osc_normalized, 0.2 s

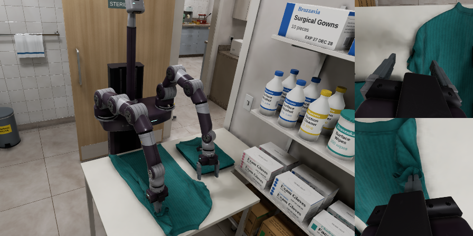R 576 -95 846, 13 4 -99, 6 -100 -3, 3. L 542 222 910, 33 -7 -94, -22 -98 0, 94. Base. Camera 1285 -513 1815, -73 48 -48, 50 86 10

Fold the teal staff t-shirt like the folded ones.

[0.000, -0.015, 0.025, 0.000, 0.000, 0.000, 1.00, 0.000, 0.000, 0.000, 0.000, 0.000, 0.000, -1.00, 0.000, 0.000, 0.000]
